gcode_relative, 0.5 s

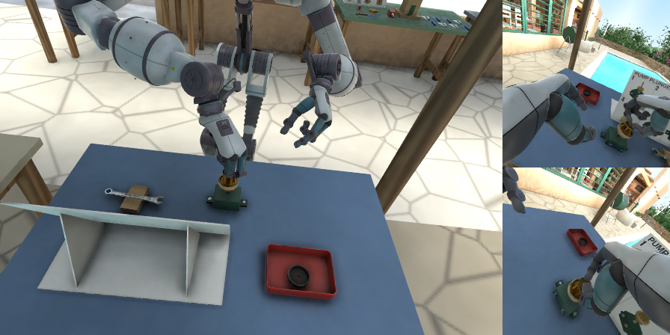R 715 169 136, 0 0 -100, 70 71 0, 0, tips 24 43 133, 28 71 136, 9 55 82. L 570 317 197, 54 -54 -64, -71 -71 -1, 26, tips 22 -26 153, 22 -90 155, 9 -54 92. Camera 1274 306 716, -71 -10 -69, -23 97 10

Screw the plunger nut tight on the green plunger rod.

T1 G91 G1 X-0.6 Y-1.0 Z0.1 A-0.1 B0.1 C-19.8 S0.0
T1 M100 (thumb) -0.3 -5.2 3.1
T1 M100 (index) -1.3 4.1 3.1
T1 M100 (middle) 0.0 1.0 -2.6
T2 G91 G1 X0.0 Y0.0 Z0.0 A0.0 B0.0 C0.0 S25.7
